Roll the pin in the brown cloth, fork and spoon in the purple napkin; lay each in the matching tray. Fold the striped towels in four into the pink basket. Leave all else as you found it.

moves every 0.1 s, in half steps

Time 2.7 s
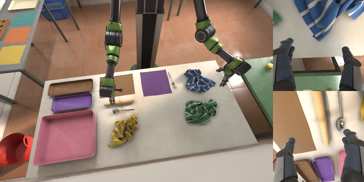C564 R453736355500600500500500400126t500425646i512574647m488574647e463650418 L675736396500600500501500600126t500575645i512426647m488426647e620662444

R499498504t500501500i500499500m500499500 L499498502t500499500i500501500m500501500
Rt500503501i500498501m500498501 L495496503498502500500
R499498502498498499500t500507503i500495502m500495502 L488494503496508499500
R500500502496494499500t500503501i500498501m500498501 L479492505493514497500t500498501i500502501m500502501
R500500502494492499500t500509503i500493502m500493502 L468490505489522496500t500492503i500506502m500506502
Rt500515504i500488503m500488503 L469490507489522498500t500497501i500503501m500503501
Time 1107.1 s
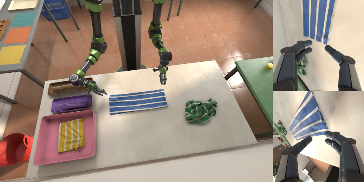C564 R431740363561578487427563527034t500474645i512525646m488525646e420700453 L553742389504576435488565575034t500526645i512475646m488475647e539703496

R518490489501494506500t500499500i500501500m500501500 L484492500499488508500t500501500i500499500m500499500
R532484479500490510500 L470488497498480516500
R543480470500488514500t500498500 L460484494499474520500t500502500
R554476464501488518500i500501500m500501500 L453482493500470524500m500499500
R558476463501488518500i500502500m500501500 L451482490502468527500i500499500m500499500
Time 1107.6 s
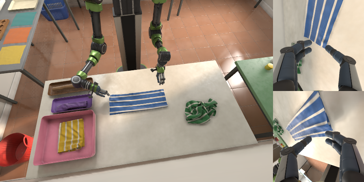C564 R436738359557581490422558524036t500473645i512526647m488526646e421699448 L548740388505576435473564572036t500527646i512474646m488474647e539703496

R560478463499488518500t500499500 L449484490504468529500
R560480463499488518500t500499500m500502500 L449484490506468527500t500501500i500498500m500498500
R560484467497490518500t500499500 L449486490508468526500
R560486467498490516500t500498500i500501500 L451488488510470524500t500502500i500498500
R559488471498492516500t500499500 L451490488512470524500
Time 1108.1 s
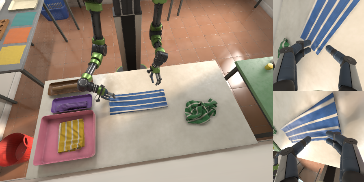C564 R448734351546589495413546517039t500471645i512528647m488528647e424696441 L537736386506579439445553565039t500529646i512472646m488472647e540703492

R559488471498492516500t500498500i500502500m500501500 L451492488513472522500m500499500
R561492475498492516500t500499500 L452492486515472519500t500501500i500499500
R561492475496492516500t500499500m500502500 L453494487516474517500t500501500i500499500m500498500
R560494479494492515500t500499500 L455494487518474513500
R560496481494492513500i500501500 L455496487519474511500t500501500i500499500
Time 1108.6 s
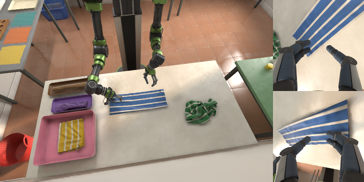C564 R462733344535594496407535510043t500470645i512529647m488530647e429694434 L526735383506587451425536555043t500530646i512471646m488470647e539702484

R559498483494492513500 L455496487519474509500
R561500485494492513500 L453498487517472509500
R565502486494490515500 L452502484517470509500
R571504487493488517500t500499500i500501500m500501500 L450504482515466508500t500501500i500499500m500499500
R575510487495486517500 L450508482515462508500
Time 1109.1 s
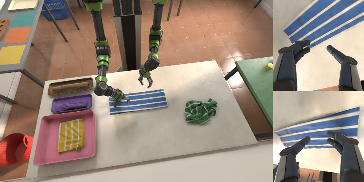C564 R475733340525597494403525502044t500469645i512530647m488530647e435691430 L516736379510593464412525541044t500531646i512470646m488470647e538701475

R577512488497484518500 L450510480513458510500
R575516489497484518500 L450512480512456512500
R575518489497484518500t500499500 L452516480510456514500t500501500i500499500
R572522491499486518500 L455518479510456514500
R570524493501486518500 L459520479510456516500
